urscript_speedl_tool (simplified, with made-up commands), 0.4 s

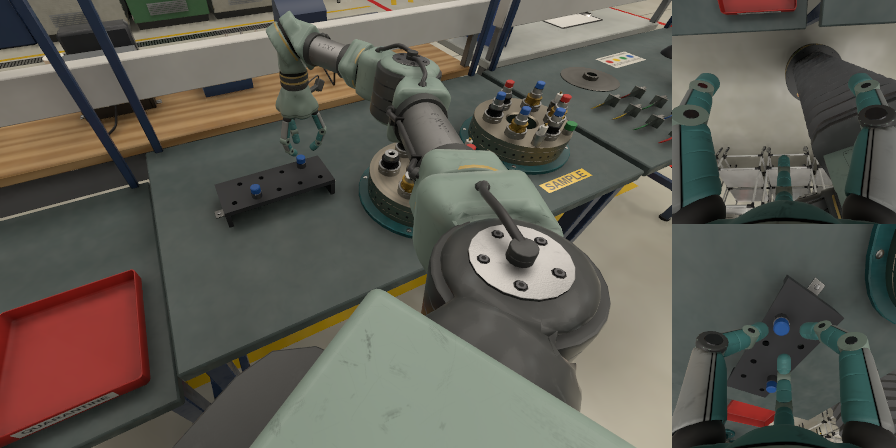R -85 471 672, 1 100 -1, 47 -2 -88, 42, tips 0 -29 147, 25 15 146, -25 15 147. L -340 216 17, 0 100 0, 60 0 80, 142, tips 0 82 147, 71 -41 147, -71 -41 147. Base. Head -53 49. Camera 581, 0 75 66, 100 0 0

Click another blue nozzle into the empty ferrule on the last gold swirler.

right: speedl(in_tool([-0.002, -0.001, 0.011, 0.00, 0.00, 0.00]), a=5)
right: rq_move(180)
right: set_thumb([0.000, 0.000, 0.000])
right: set_index([0.000, 0.000, 0.000])
right: set_middle([0.000, 0.000, 0.000])
left: speedl(in_tool([-0.001, 0.000, 0.000, 0.00, 0.00, 0.00]), a=5)
left: rq_move(0)
left: set_thumb([0.000, 0.000, 0.000])
left: set_index([0.000, 0.000, 0.000])
left: set_middle([0.000, 0.000, 0.000])
set_base([0.000, 0.000, 0.000])
set_head([0.00, 0.00])
